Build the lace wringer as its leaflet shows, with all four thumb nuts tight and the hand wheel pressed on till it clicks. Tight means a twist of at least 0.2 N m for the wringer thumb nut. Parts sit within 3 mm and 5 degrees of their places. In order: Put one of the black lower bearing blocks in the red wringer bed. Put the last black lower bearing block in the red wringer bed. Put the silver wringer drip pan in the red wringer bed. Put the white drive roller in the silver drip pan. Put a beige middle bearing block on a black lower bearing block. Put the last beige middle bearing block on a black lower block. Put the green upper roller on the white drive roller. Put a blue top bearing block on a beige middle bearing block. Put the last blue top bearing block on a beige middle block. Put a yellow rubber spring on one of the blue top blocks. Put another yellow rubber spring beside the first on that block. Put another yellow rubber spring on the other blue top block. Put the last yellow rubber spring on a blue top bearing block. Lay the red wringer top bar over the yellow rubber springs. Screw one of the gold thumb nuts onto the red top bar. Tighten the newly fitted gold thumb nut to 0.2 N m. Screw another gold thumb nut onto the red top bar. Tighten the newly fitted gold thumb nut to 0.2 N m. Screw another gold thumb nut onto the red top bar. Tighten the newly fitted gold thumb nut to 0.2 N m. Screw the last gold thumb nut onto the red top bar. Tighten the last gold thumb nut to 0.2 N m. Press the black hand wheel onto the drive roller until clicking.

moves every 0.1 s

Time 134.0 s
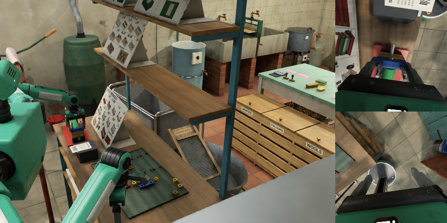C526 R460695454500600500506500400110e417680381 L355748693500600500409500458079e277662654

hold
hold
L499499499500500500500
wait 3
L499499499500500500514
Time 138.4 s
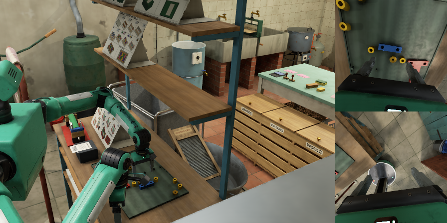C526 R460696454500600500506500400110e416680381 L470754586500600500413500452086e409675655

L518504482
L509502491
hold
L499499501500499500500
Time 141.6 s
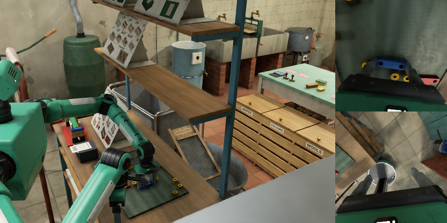C526 R460696454500600500506500400110e416679381 L473768584500600500413500451079e414682648

L497465502
L494457505
L485461517
L474472530e472482527
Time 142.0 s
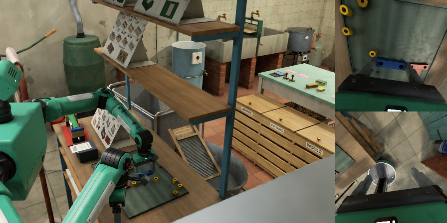C526 R460696454500600500506500400110e416679381 L470752587500600500413500451079e409675654

L467481537
L465487540500501500500
L465489540
L465489540500501501500
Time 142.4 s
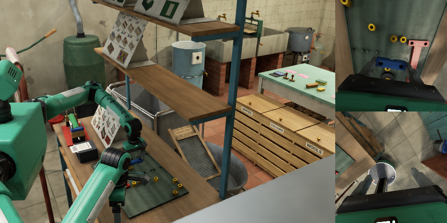C526 R459695454500600500506500400110e416679381 L455746604501600500413501452079e390670668

L465489539
L465489539
L465489539
L464489539500501500500
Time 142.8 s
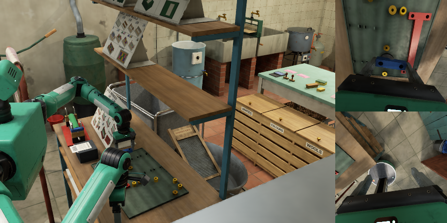C526 R460696454500600500506500400110e416679381 L440741622500600500412500452079e367667677

L464489539
L465489539
L466489539
L466489539
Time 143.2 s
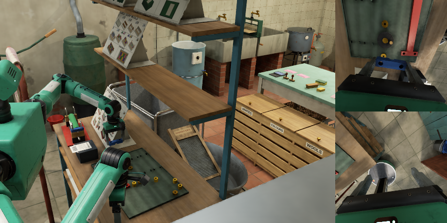C526 R459695454500600500506500400110e416679381 L424737640501600500412500453079e342664679

L465489538500501500500e450496497
L465489539e451498494
L465489539e454499491
L465489539e457500489
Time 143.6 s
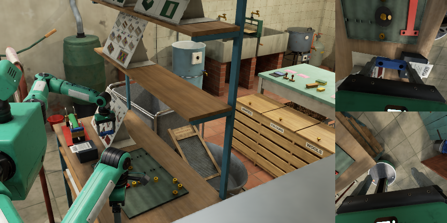C526 R459695454500600500506500400110e416679381 L408732657501600500411500454079e318662676

L466490539500501500500
L466490539
L465491539
L465492539e470500486
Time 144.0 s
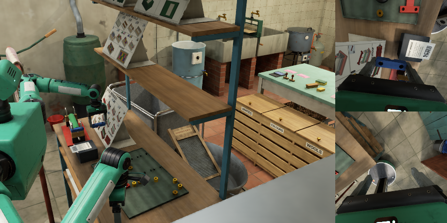C526 R459696454500600500506500400110e416679381 L393728675501600499411500455079e301661670

L464494539501501501500
L465495540
L465497540
L464498540e482502489
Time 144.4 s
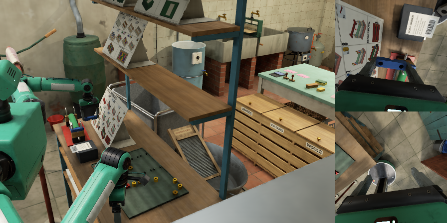C526 R459695454500600500506500400110e416679381 L377727693500600499410500456079e290660664

L464499539
L465500539500501500500
L465500540
L464500540e493502495
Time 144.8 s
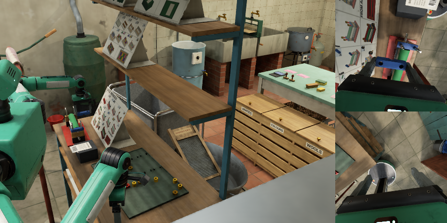C526 R459695454500600500506500400110e416679381 L362727711500600499410499456079e285661660

L464500539501500500500e497504498
L465500539501501500500e500503500
L465500540
L465500540
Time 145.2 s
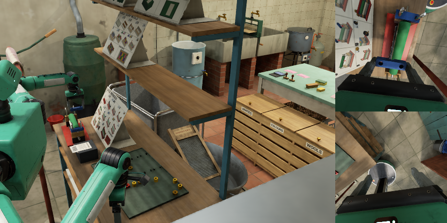C526 R459696454500600500506500400110e416680381 L346728729500600499410500457079e285662660

L467500538
L469500535501501500500
L475499527
L483499518
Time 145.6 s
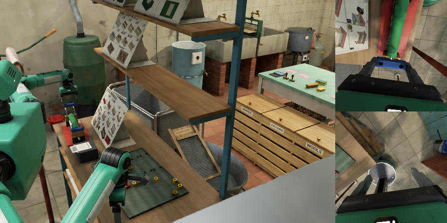C526 R459695454500600500506500400110e416680381 L332728744501600499409500458079e289663663

L492499508
hold
hold
hold
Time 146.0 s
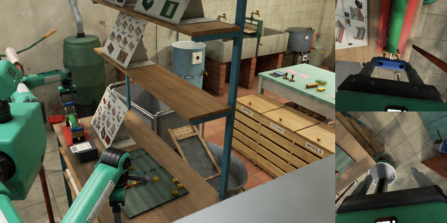C526 R460696454500600500506500400110e416680381 L330728746500600500409500458079e290663664

hold
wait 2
L500498498
hold
hold
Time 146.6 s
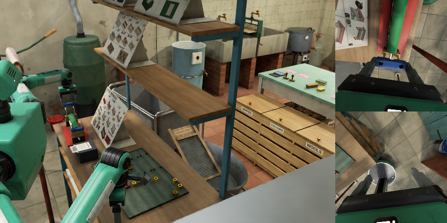C526 R460695454500600500506500400110e416680381 L330728746500600500409500458079e290663664

hold
L498500500
L497501501
L497502502
L497502502
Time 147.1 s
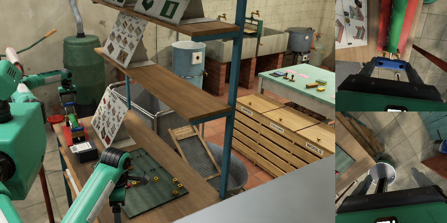C526 R459695454500600500506500400110e416680381 L330729747500600500409500458079e290663664

L497502503
L496502503
L497502502
L498503501
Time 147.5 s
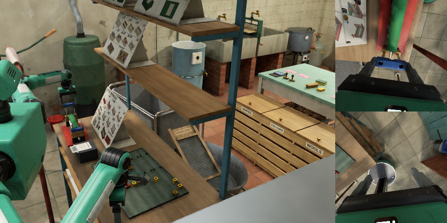C526 R460695454500600500506500400110e416680381 L329731748500600499409500458079e291664665

L498504499
L499504499
L499504499
L499504499
